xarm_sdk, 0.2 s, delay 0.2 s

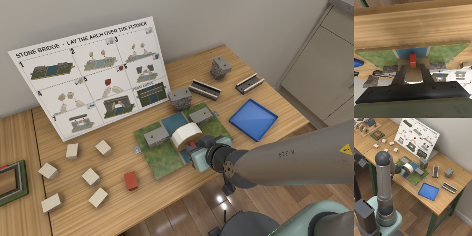R 446 192 60, 68 0 -74, -1 100 0, 40. Camera 247 386 598, 48 -29 -82, -48 -88 3
arm.set_servo_cartesian([445.5, 192.0, 60.2, -179.6, 42.7, -179.2])
arm.set_gripper_position(309)

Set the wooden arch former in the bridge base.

arm.set_servo_cartesian([442.4, 191.5, 63.0, -179.7, 31.8, -179.3])
